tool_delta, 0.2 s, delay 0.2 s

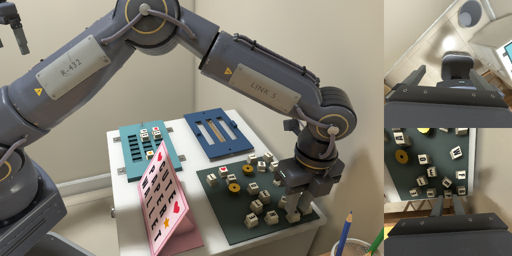R 213 456 366, 0 100 0, 96 0 29, 23. L -531 268 792, 0 100 0, 89 0 -46, 110. Base. Camera 1226, 0 58 82, 100 1 0

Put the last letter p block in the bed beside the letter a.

R501499503 L500500500500500500500
